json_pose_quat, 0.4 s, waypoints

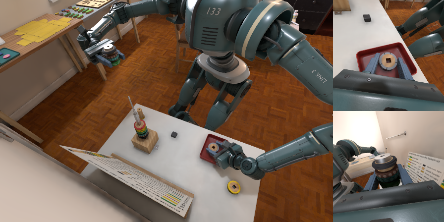R 451 -87 391, -20 98 -1, 98 20 0, 49. L 261 287 24, -6 -79 -61, -100 7 0, 48. Base. Camera 580 454 728, -31 -53 -79, -80 59 -8
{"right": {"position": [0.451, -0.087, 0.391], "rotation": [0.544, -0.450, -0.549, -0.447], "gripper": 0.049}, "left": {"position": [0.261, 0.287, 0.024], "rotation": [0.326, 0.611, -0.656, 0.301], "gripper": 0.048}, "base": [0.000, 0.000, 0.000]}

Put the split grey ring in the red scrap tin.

{"right": {"gripper": 0.039}, "left": {"position": [0.261, 0.288, 0.019], "rotation": [0.323, 0.610, -0.658, 0.302], "gripper": 0.038}}
